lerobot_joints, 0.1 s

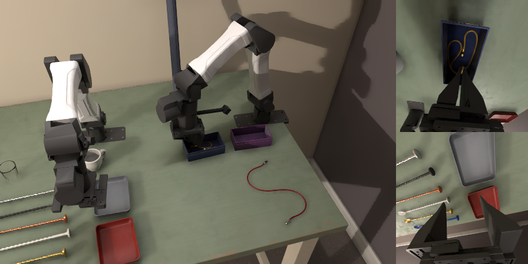R joints 1 25 75 80 92 3, 400 -294 117, 1 -3 -100, 4 100 -3, 75. L joints 65 12 108 57 90 -20, 194 45 48, 3 -4 -100, 100 8 2, 6. Camera 1028 -99 924, -71 12 -70, 16 99 0
{"right_j1.pos": 1.3, "right_j2.pos": 24.6, "right_j3.pos": 75.3, "right_j4.pos": 79.6, "right_j5.pos": 91.5, "right_j6.pos": 3.4, "right_grip.pos": 100, "left_j1.pos": 65.5, "left_j2.pos": 11.8, "left_j3.pos": 108.1, "left_j4.pos": 57.2, "left_j5.pos": 90.3, "left_j6.pos": -20.0, "left_grip.pos": 8}

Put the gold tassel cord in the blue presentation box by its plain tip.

{"right_j1.pos": 1.3, "right_j2.pos": 24.6, "right_j3.pos": 75.3, "right_j4.pos": 79.6, "right_j5.pos": 91.5, "right_j6.pos": 3.4, "right_grip.pos": 100, "left_j1.pos": 65.5, "left_j2.pos": 13.7, "left_j3.pos": 110.3, "left_j4.pos": 55.0, "left_j5.pos": 90.1, "left_j6.pos": -18.5, "left_grip.pos": 0}
